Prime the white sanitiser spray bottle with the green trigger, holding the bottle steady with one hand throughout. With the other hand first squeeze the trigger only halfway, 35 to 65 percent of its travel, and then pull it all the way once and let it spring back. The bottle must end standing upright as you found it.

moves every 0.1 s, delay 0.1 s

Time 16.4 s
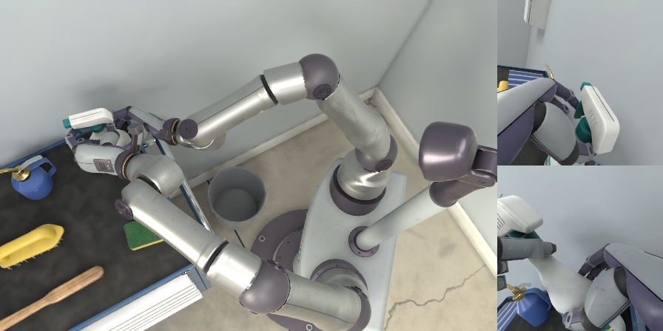C572 R425773352419541457453500588050t516513637i525579638m506579638r486578634 L420748350471554579594502533026t517484637i526415638m506468578r489472570

Li500501500
Lt500501500i500501500
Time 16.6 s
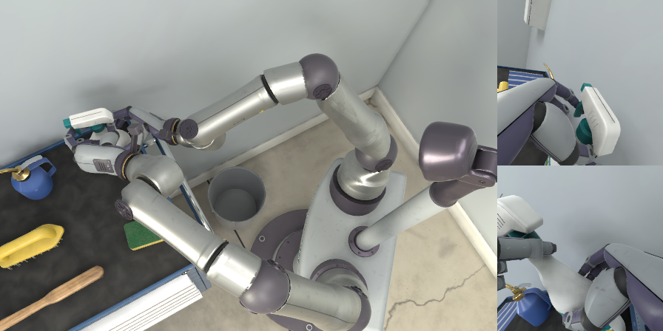C572 R425773352419541457453500588050t516513637i525579638m505579638r486578634 L420748350471554579594502533028t517486637i526413639m506468578r489472570

Lt500504500i500496500m500499507r500500506
Lt500505500i500495500m500498510r500499510
Lt500502500i500496499m500498510r500499510
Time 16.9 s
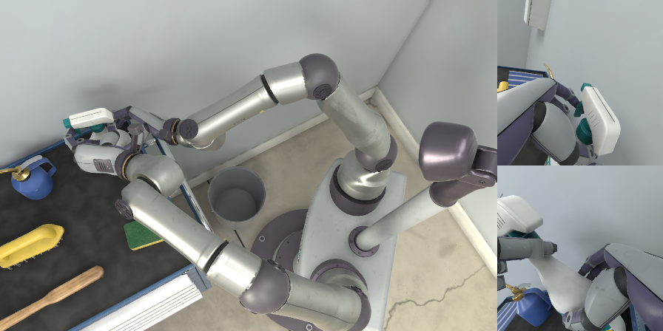C572 R425773352419541457453500588050t516513637i525579638m505579638r486578634 L420748350471554579594502533032t517488637i526411639m506468582r489472574

Li500499500m500497510r500498510
Lt500499500m500498509r500498508
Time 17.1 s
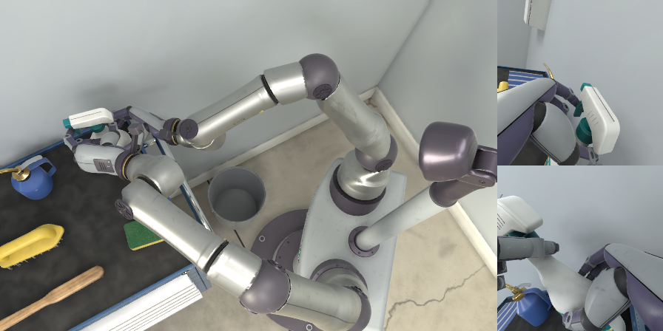C572 R425773352419541457453500588050t516513637i525579638m506579638r486578634 L420748350471554579594502533035t517489637i526409638m505466588r489472581

Li500501500m500498508r500498506
Lm500499505
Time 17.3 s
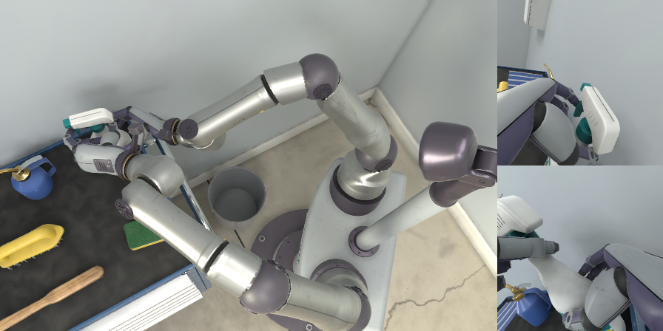C572 R425773352419541457453500588050t516513637i525579638m505579638r486578634 L420748350471554579594502533035t517489637i526409638m505465595r489470586

hold
hold
